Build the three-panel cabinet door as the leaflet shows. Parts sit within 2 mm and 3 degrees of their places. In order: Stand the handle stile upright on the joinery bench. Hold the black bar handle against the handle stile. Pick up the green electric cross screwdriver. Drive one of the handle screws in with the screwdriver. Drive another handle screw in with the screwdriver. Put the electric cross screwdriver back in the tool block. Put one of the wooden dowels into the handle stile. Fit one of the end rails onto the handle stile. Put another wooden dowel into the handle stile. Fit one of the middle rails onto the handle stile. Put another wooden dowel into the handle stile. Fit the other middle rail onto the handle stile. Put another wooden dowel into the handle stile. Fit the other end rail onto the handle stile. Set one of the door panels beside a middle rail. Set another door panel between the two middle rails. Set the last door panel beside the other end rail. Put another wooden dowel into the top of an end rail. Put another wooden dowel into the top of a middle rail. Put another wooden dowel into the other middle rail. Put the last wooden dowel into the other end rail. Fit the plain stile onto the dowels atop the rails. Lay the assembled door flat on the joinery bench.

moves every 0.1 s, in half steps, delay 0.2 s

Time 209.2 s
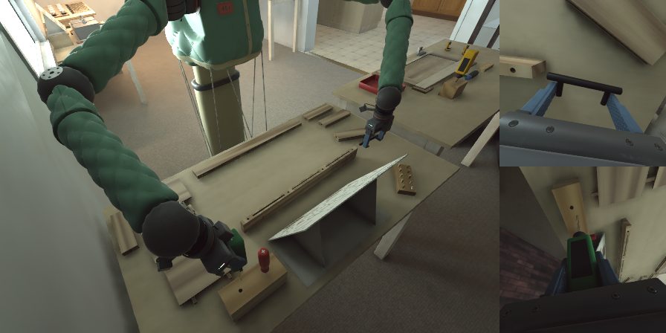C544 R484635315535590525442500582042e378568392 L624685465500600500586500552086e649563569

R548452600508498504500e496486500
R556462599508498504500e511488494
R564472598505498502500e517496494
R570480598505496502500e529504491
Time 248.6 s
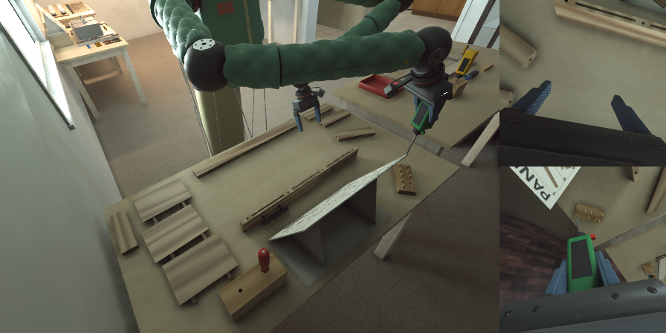C544 R622610400542590511474500597042e473562396 L557670481522592468420499441104e644563548

R538560505
R534562506
R533560507
R529560509
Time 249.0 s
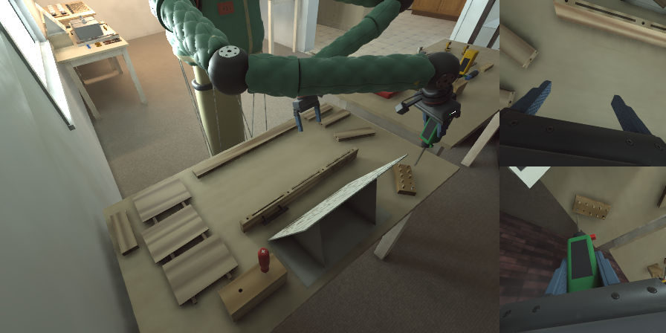C544 R633624401542590511474500597042e484568403 L557670481522592468420499441104e644563548

R524562508
R522564509e537530536
R517558506e538526533
R511552507e530526529
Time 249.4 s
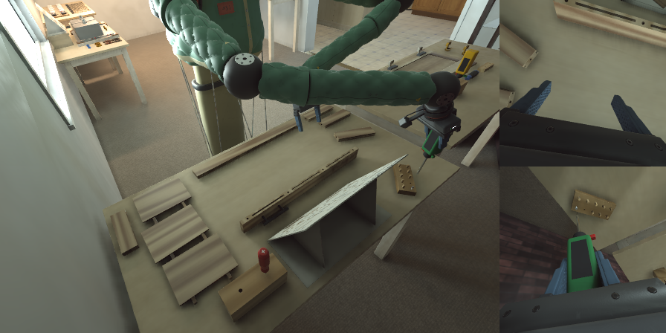C544 R640637403542590511474500597042e492575410 L557670481522592468420499441104e644563548

R503540503
R499526503
R496514501
hold
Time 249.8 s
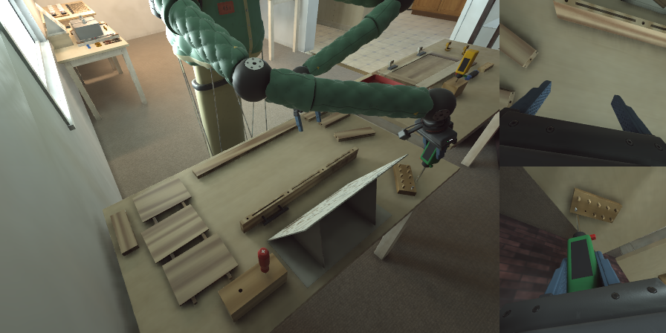C544 R644648404542590511474500597042e496580414 L557670481522592468420499441104e644563548

hold
hold
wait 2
R493496498 L496500500
hold
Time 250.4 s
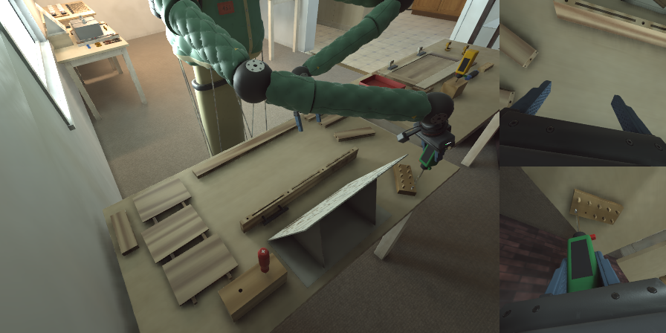C544 R644650404542590511474500597042e496581415 L557670481522592468420499441104e644563548

hold
hold
hold
R496502501
R496506500
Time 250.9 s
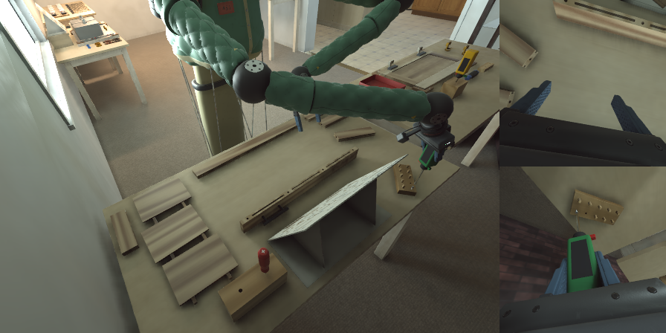C544 R643650403542590511474500597042e496581415 L557670481522592468420499441104e644563548

R496510500
R496508500
R496506501
R496504501
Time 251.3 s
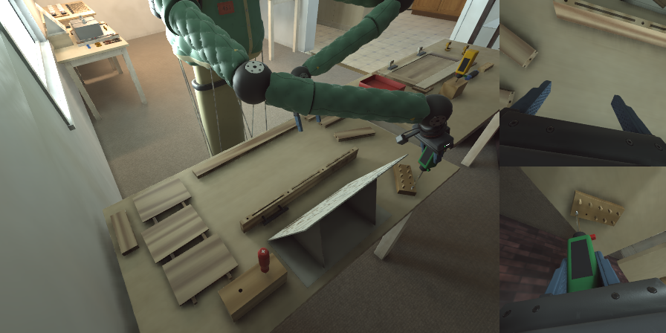C544 R643652403542590511474500597042e496582415 L557670481522592468420499441104e644563548

hold
hold
R497502499
R498498501
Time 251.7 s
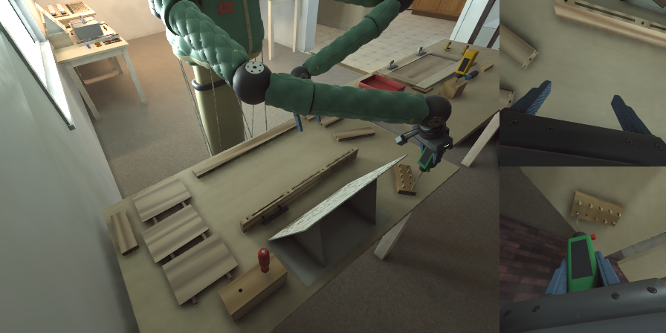C544 R643652403542590511474500597042e496582415 L557670481522592468419499441104e644563548

R496492501
R496488501
R496486500
R496486501
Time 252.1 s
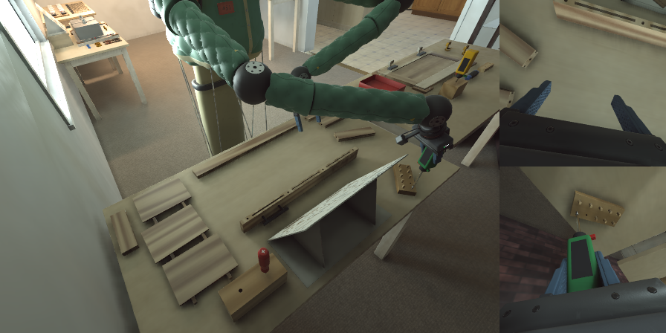C544 R643652403542590511474500597042e496582415 L557670481522592468420499441104e644563548

hold
hold
hold
hold
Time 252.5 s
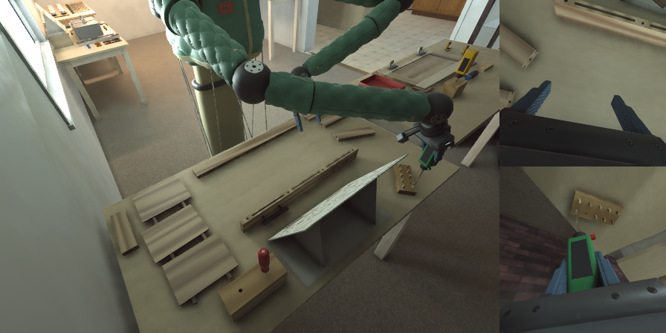C544 R643650403542590511474500597042e496582415 L557670481522592468420499441104e644563548

hold
hold
hold
hold
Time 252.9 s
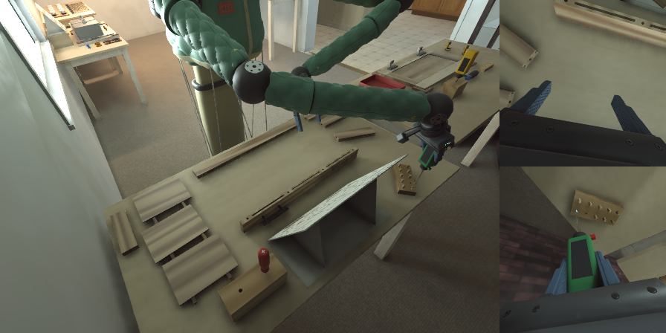C544 R643650403542590511474500597042e496582415 L557670481522592468420499441104e644563548

hold
hold
hold
hold
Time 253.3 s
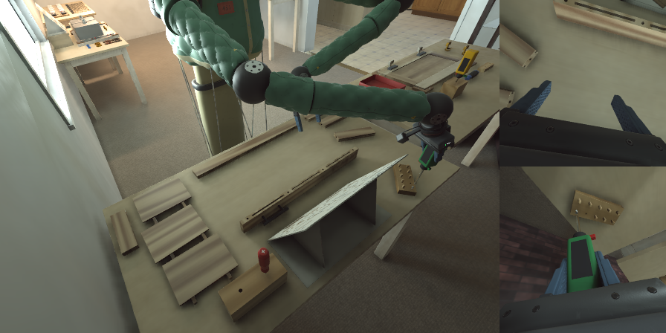C544 R643650403542590511474500597042e496582415 L557670481522592468420499441104e644563548

hold
R498500501
R497502499
R496506500
R496508500
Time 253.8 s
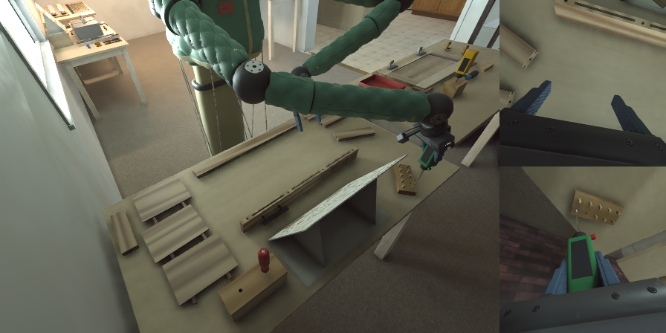C544 R643651403542590511474500597042e496582415 L557670481522592468420499441104e644563548

R496510501
R496508501
R496506501
hold
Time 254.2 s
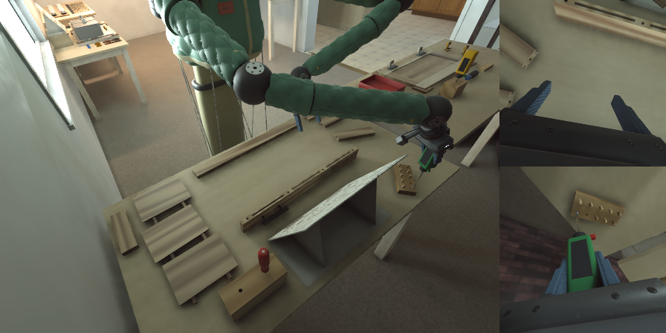C544 R643652403543590511474500597042e496583415 L557670481522592468420499441104e644563548

L497502499
hold
R496502501
hold
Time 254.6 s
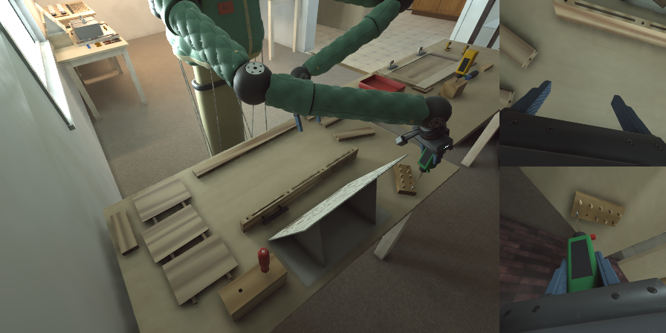C544 R643653403542590511474500597042e496583416 L557670481522592468420499441104e644563548

hold
hold
hold
hold
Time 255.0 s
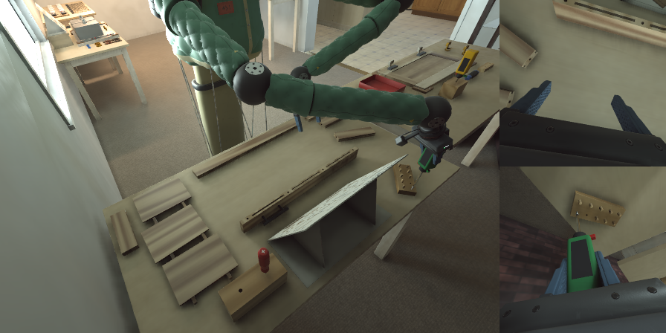C544 R643653403543590511474500597042e496583416 L557670481522592468420499441104e644563548

hold
hold
hold
hold
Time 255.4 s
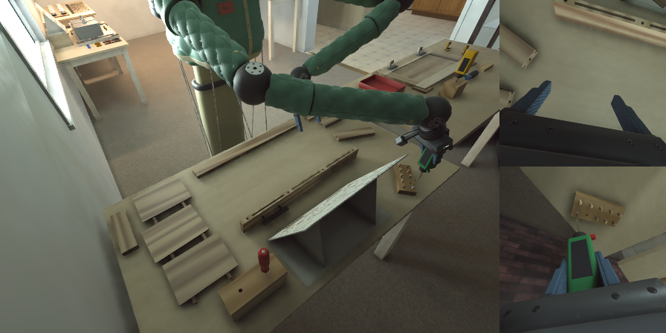C544 R643653403543590511474500597042e496583416 L557670481522592468419499441104e644563548

hold
hold
hold
hold
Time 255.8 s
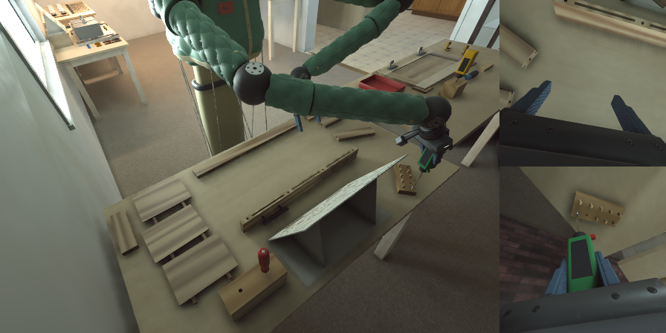C544 R643653403543590511474500597042e496583416 L557670481522592468420499441104e644563548

hold
hold
hold
hold
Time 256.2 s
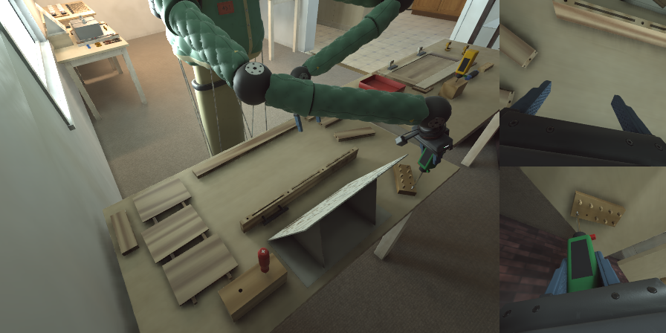C544 R643653403543590511474500597042e496583416 L557670481522592468420499441104e644563548

hold
hold
hold
hold
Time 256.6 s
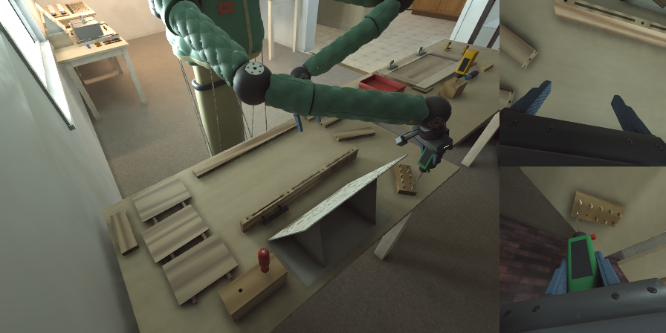C544 R643653403543590511474500597042e496583416 L557670481522592468420499441104e644563548

hold
hold
hold
hold
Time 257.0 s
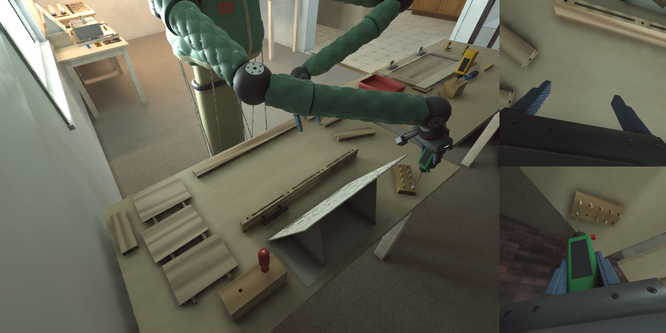C544 R643653403543590511474500597042e496583416 L557670481522592468420499441104e644563548

hold
hold
hold
R496496501
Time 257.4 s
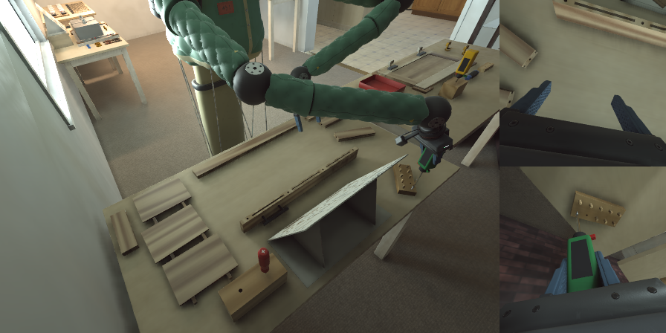C544 R643653403543590511474500597042e496583416 L557670481522592468420499441104e644563548

R496488501
R499472503e508484499
R496458506497498499500e504476492
R486452520493494498500e489474483
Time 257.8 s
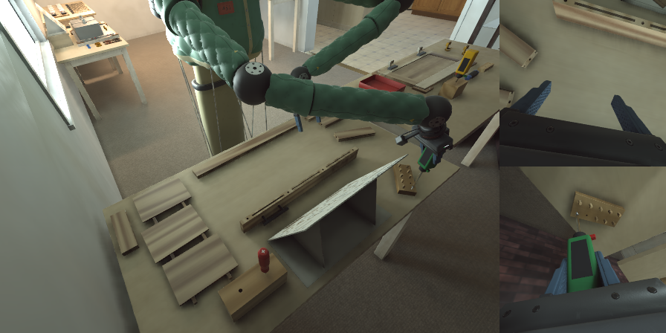C544 R643652403542590511474500597042e496583415 L557670480522592468420499441104e644563548

R474458539488490496500e473480474
R459460562479484495500e459474464
R447462575475478494500e456468461
R432466583471476496500
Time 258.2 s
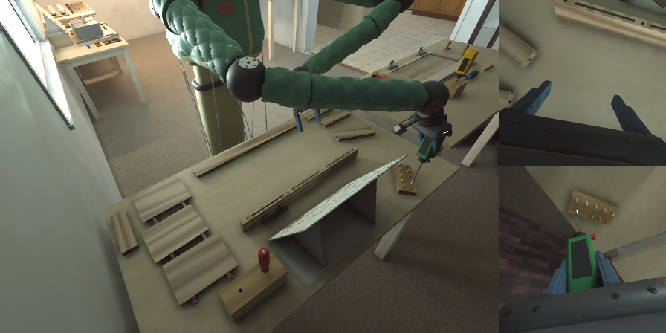C544 R640644409543590507470507595042e492578411 L557670481522592468419499441104e644563547

R424472577471476498500
R413478571470474498500
R410482561470474498500e448472468
R401488554470474498500e443468468
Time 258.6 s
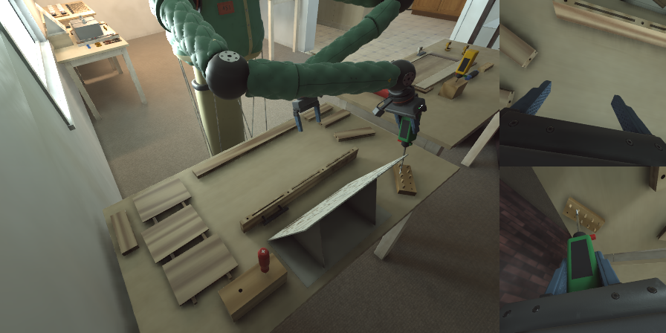C544 R627637425546589496455527585042e481570402 L557670481522592468420499441104e644563548

R398492546470476500500e445472471
R392498538468476501500e443472472
R391504534468476501500e444478476
R388510525469478503500e442476477
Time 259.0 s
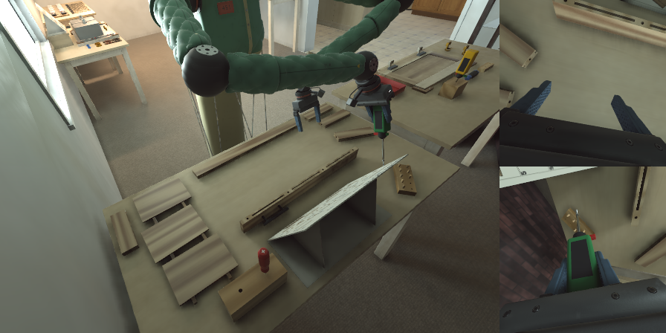C544 R606635435548586484442545568042e469564395 L557670481522592468419499441104e644563548

R384512521470478505500
R388516514468478505500
R388518509468478505500
R387522506468478505500
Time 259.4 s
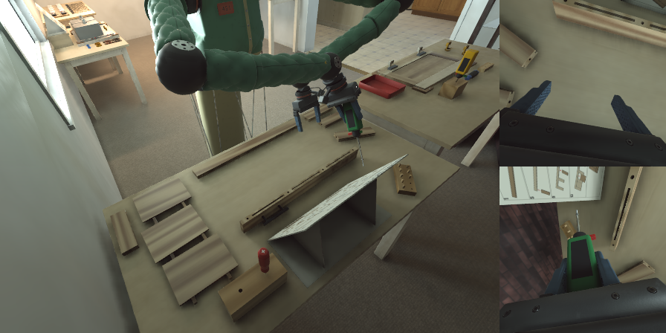C544 R584637440550582474431556546042e456559390 L557670480522592468420499441104e644563548

R384524503467478508500e442488487
R387528499467478508500e447484490
R390528496467480510500
R388530492467480510500
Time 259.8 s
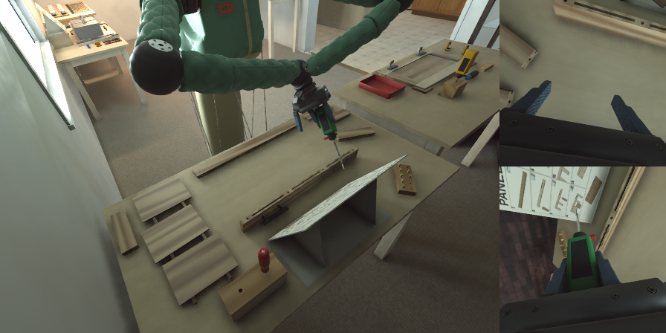C544 R561641441552577463424561520042e443556387 L556670480522592468420499441104e644563548

R388532492467480510500 L497500499
R387536488467482510500e445498495 L491498486
R391536487468482512500e434518499 L484494469503500501500
R393538486466482512500e397560504 L472490442506500504500
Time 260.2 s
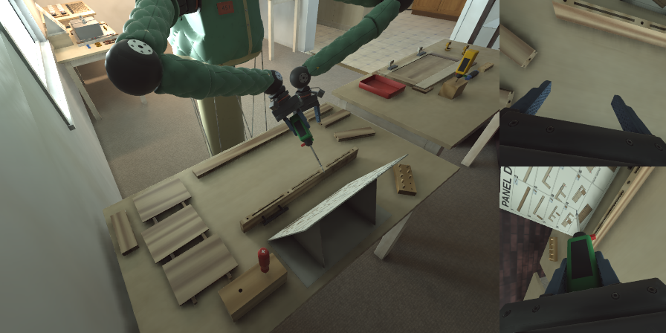C544 R538647440553571454419558495042e431555385 L556670480522592468420499441104e644563547

R390540485467484514500e366588513 L459486419508500505500
R391542481466484512500e351592525 L449488404509500507500
R394542479468484512500e347580535 L447490398509500507500
R394546479467484514500e357562540 L449494397509500507500
